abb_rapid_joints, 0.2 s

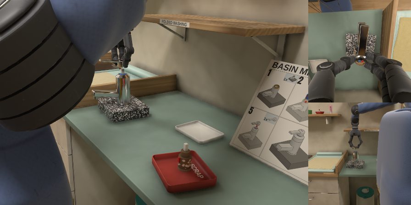R joints 124 -7 -105 93 -69 32 117, 628 287 211, 0 0 -100, 27 96 0, 24, tips 0 -23 176, 15 25 178, -15 22 177. Torso joints 643. Camera -50 -581 439, 66 67 -34, 72 -69 3
MoveAbsJ [123.6,-6.7,-105.1,92.6,-69.1,32.4,116.6], vmax, fine, tool0;
g_MoveTo 24.1;
Set_thumb [0.0,-23.1,175.6];
Set_index [15.2,24.8,177.8];
Set_middle [-15.2,22.3,177.4];
Set_torso [642.5];

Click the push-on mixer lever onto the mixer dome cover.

MoveAbsJ [122.5,-6.8,-105.5,93.0,-68.6,31.2,116.6], vmax, fine, tool0;
g_MoveTo 9.6;
Set_thumb [0.0,-0.5,165.9];
Set_index [15.2,3.8,169.8];
Set_middle [-15.2,5.5,171.4];
